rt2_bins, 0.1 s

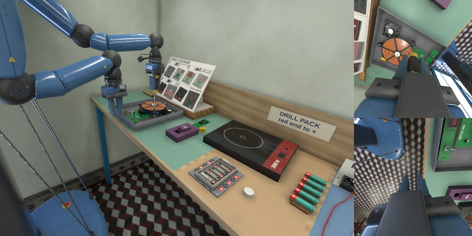R 350 -138 972, 0 0 -100, 99 15 0, 24. L 587 -95 1048, 0 0 -100, -96 -30 0, 30. Base. Camera 80 -839 1295, 61 67 -43, 76 -65 7

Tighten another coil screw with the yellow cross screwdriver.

0 128 128 128 128 128 128 190 128 128 127 128 128 171 254 128 128 128
